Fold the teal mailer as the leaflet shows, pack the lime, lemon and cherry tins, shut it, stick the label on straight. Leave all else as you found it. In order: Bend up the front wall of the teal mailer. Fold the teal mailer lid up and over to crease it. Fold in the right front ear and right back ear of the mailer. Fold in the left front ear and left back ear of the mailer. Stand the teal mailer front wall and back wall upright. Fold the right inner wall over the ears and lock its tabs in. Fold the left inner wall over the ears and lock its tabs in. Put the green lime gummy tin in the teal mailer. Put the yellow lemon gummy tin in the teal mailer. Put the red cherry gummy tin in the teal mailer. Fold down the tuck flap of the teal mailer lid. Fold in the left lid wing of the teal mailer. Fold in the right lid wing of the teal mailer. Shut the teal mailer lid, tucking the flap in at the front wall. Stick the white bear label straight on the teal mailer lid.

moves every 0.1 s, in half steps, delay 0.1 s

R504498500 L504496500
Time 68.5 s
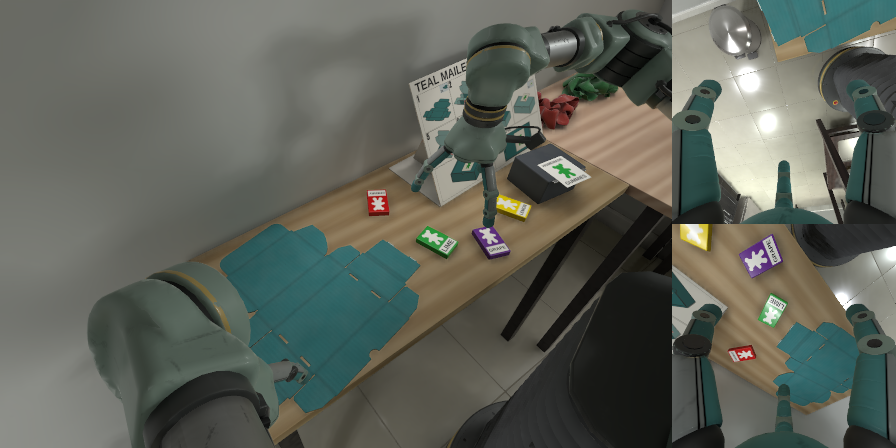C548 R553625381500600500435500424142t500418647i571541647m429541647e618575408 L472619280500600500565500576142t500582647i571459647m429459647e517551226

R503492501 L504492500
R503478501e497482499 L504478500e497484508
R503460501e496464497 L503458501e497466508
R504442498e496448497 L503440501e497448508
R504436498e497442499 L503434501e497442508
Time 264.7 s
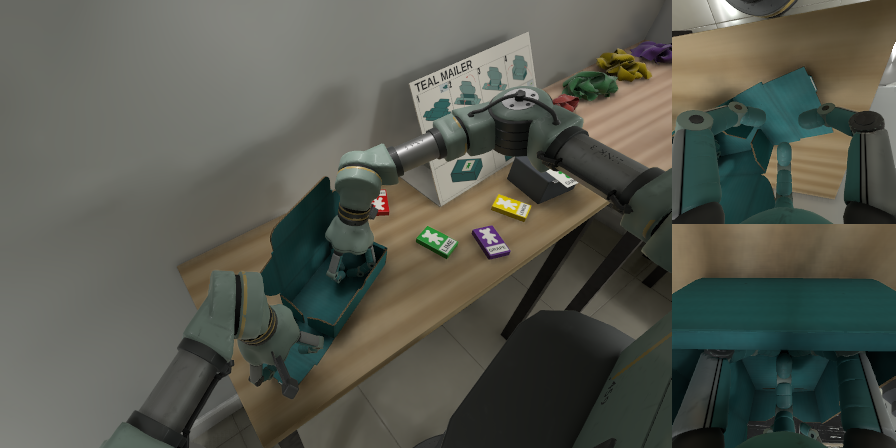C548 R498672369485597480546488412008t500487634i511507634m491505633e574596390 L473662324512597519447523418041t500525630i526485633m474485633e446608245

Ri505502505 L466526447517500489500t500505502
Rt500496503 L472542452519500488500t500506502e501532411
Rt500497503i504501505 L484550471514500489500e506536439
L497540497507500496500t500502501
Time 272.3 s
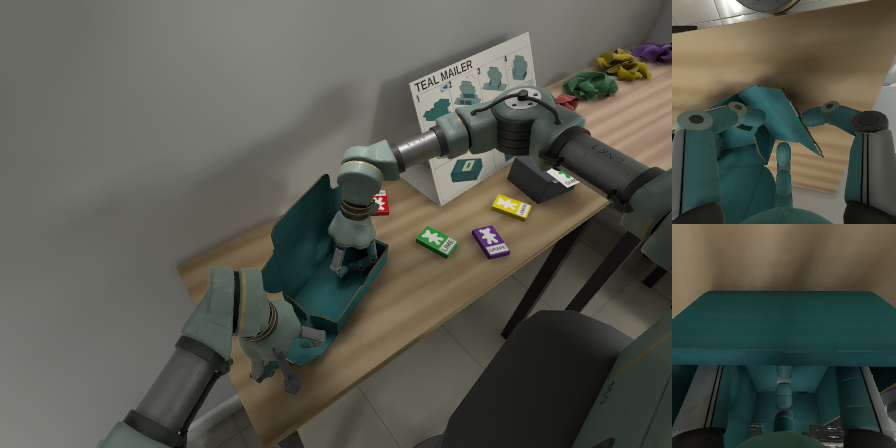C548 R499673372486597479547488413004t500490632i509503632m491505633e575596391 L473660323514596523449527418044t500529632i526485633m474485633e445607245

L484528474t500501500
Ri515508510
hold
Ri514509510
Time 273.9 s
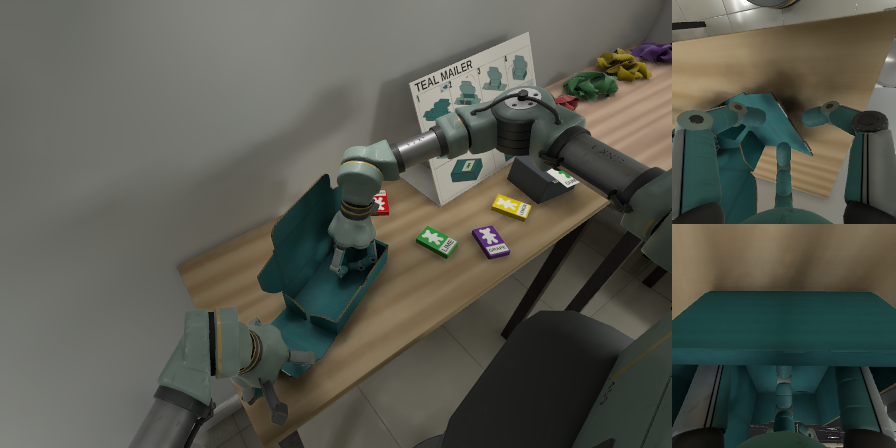C548 R499673372486597479547488413004t500490632i509504632m491505633e575596391 L470664319518594529450534420044t500530632i526485633m474485633e445612233

hold
Ri514514512 L504522504501500499500
L504542510501502499500
L512544522500502500500
Ri514515511 L519528532496502504500
Rt500493504 L527506540491500505500
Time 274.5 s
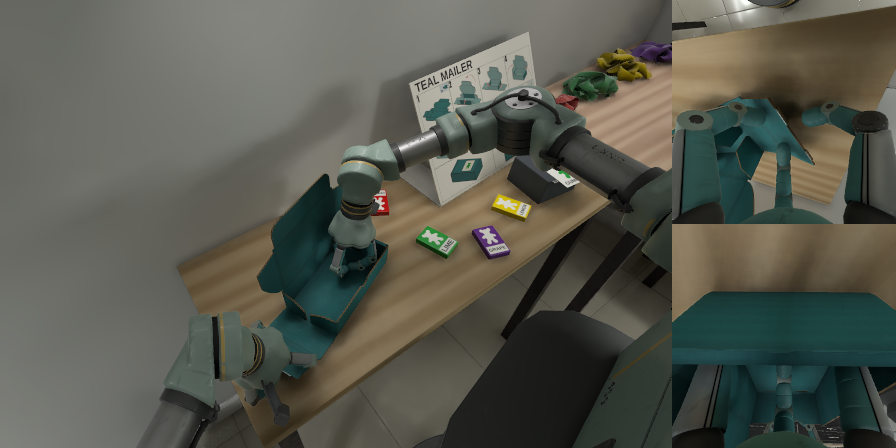C548 R499673372486597479547488413004t500490633i509504632m491505633e575596391 L471669320519594530450535421044t500530632i526485633m474485633e446615234

L530492543490500507500
Ri515515511 L527474538
Ri515515511 L523458528
L522442523500500500500
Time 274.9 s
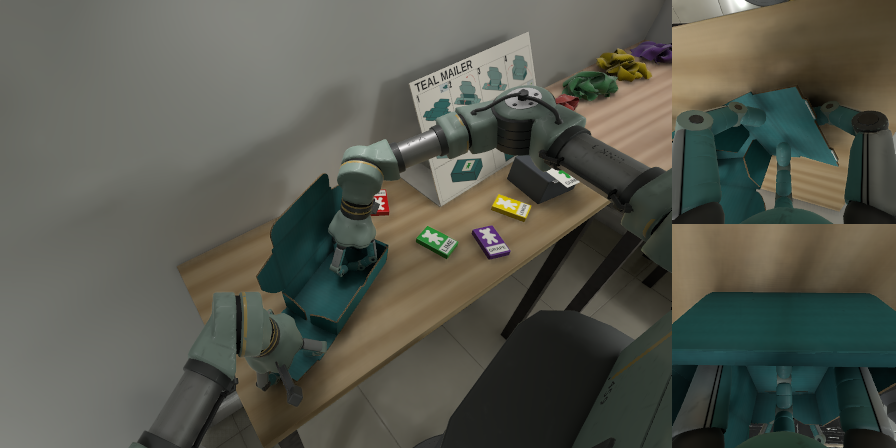C548 R499673373486597480547489413004t500490633i508504632m491505633e575596391 L475669326516595526449530420044t500530632i526485633m474485633e447614244

Ri515515511 L523432528
Ri515516511 L516430543504500499500
L507434557506500497500e504462548
L504440565507500496500
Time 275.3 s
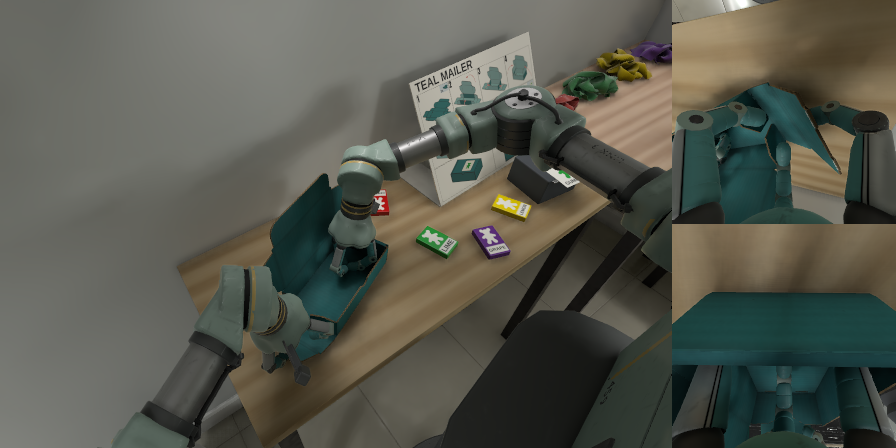C548 R499673373486597480547489413004t500490633i508504632m491505633e575596391 L477662330516595526449530420045t500531633i526485633m474485633e447610249

Rt500494504 L511448567510500493500
Ri516512511 L525456562513500490500
Rt500495503i515511510 L538466555517500489500
Ri515510510 L540478551519500488500i497501499m502502499
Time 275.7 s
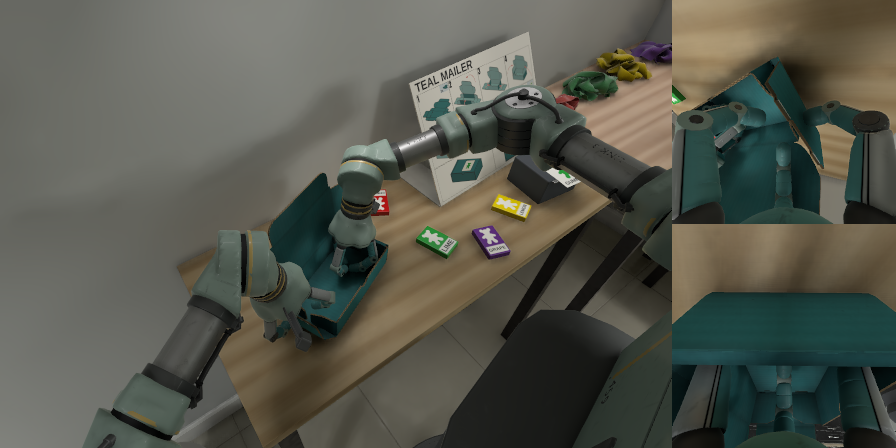C548 R500673373486597479547488413007t500489633i509510633m491505633e575596391 L479652340519593530450536421045t500531633i526485633m474485633e448606256

Ri515509510 L538488546517500489500t500497499i494503498m505503498
Rt500496503i515508510 L526496533512500492500i495503498
Lt500499500i502499501m498499501
Ri514507510 Lt500501500
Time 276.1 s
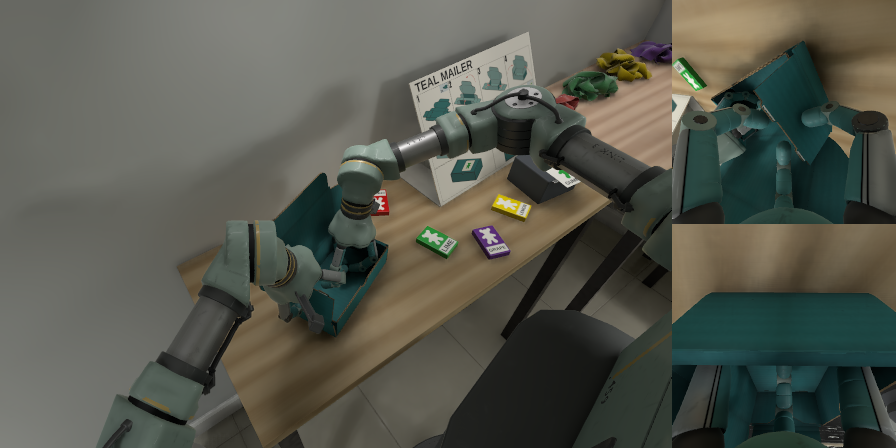C548 R500673373486597479547488413007t500489633i509510633m491505633e575596391 L485649348524589538452545425038t500529632i522487631m478487631e450609260

Rt500497503i514506510
Ri514505510 Li502499500
Rt500497502 Lt500501501
Ri514504509
Rt500498502i514503509
Ri514502509
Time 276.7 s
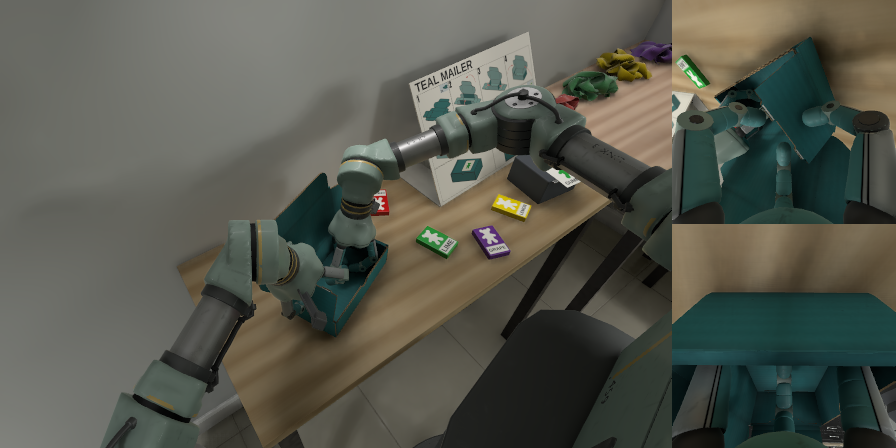C548 R500672373486597479547488413007t500488633i509509634m491505633e575596391 L486649349525589539453547425045t500531633i526485632m474485633e450610260

Ri514501509
Lt500499500
Rt500499502i514500509 L500500500
Rt500499501i514499508
Rt500500501i514498508
hold
Ri514497508
Rt500500501i514496508
hold
Ri514495507 L498498489504506502500t500503502i503498502m497498502
Ri514495507 L490492466511514503500m497498501
Rt500501500i514494507 L482490440518528508500t500503502i502499501m498499501
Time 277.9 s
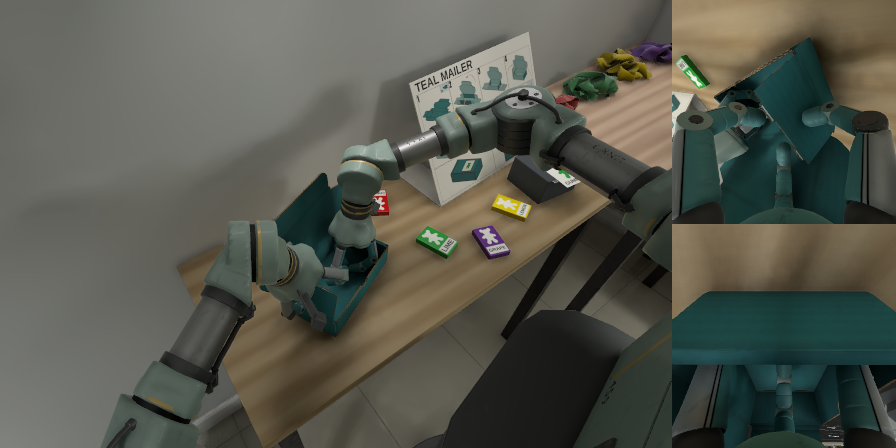C548 R500673372486597479547488413006t500489633i509508633m491505633e575596391 L485649349525588539452547426046t500531633i527485633m474485633e450610260

L473490419524540513500t500502501
Ri514493507 L463492408525554521500
Ri515494507 L453488404525564529500
Ri515494507 L443488402523572536500t500499499
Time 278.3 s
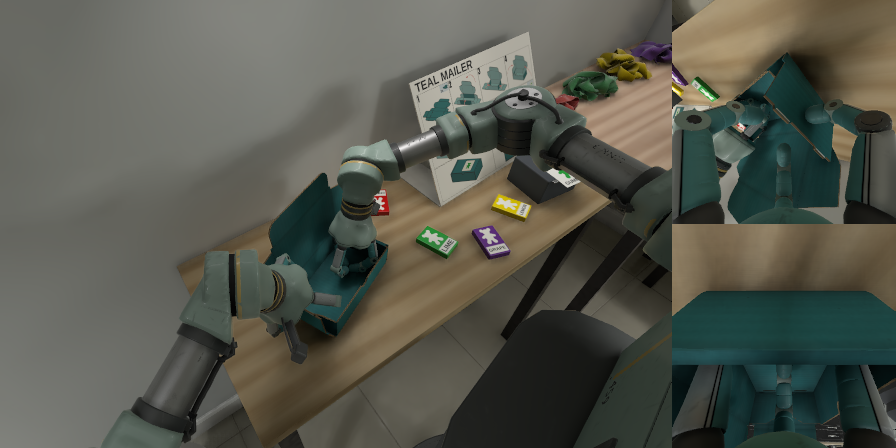C548 R500673372486597479547487413004t500490633i508506633m491505633e575596391 L482648338527585544437551441051t500534635i528484634m472483634e446610246

L432492396520578542500
L430518396516582546500
Rt500499501i515494507 L434554403513584548500
L449584422506572541500
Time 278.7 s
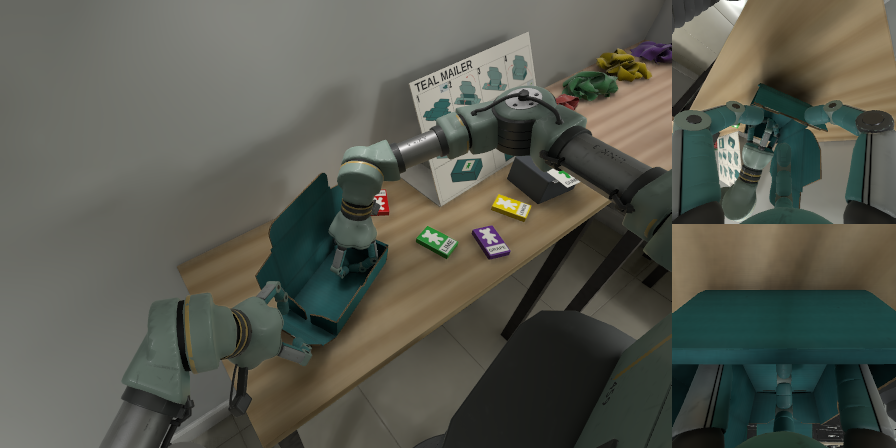C548 R500673372486597479547487413004t500490632i509506633m491505633e575596391 L472647322527586544411540477050t500533634i528484634m472483634e444606228

L466596449496550531500
L485588478491526520500
L505572509490510512500
L515550522
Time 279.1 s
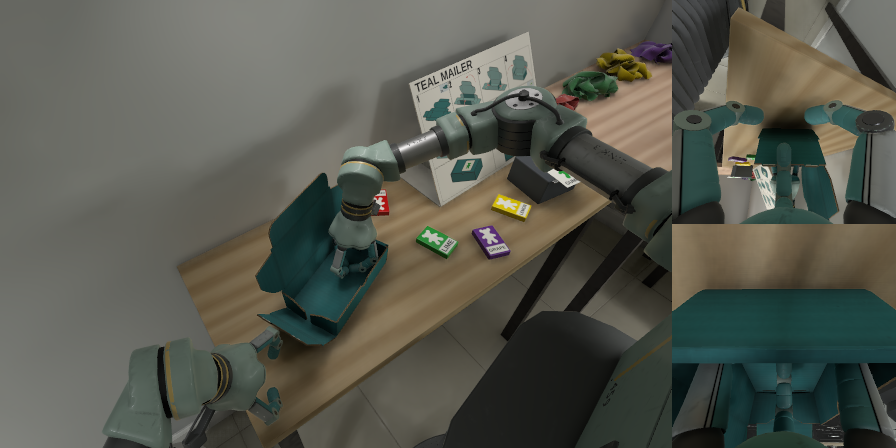C548 R500673372487597479547487413004t500490632i509505633m491505633e575596391 L465660312523590536403522507050t500533634i528484634m472483634e445608221

L515528522
hold
Rt500498501
hold
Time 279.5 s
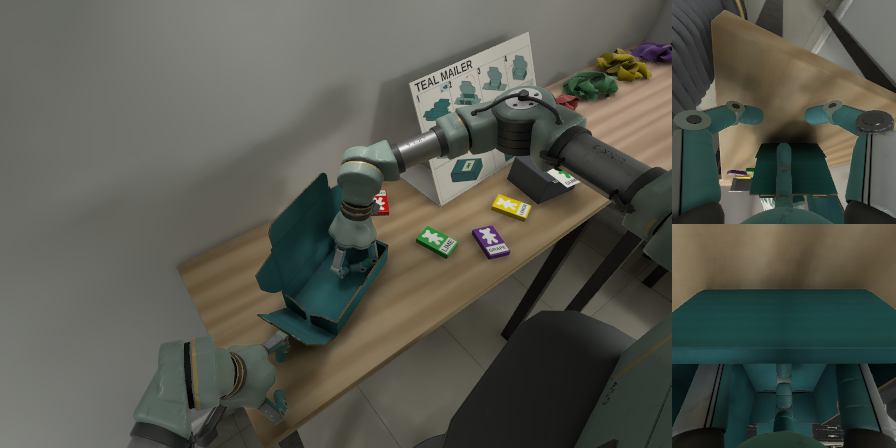C548 R500673372487597479547487413004t500490632i509505633m491505633e575596391 L467667314521592533402520508050t500533634i528484634m472483634e445610225

hold
hold
hold
Ri515494507 L501498504
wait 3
R503524506 L515504524501500501500t500496499i497502499m503502499
R503528506 L528506548506500500500t500488499i490506499m510506499
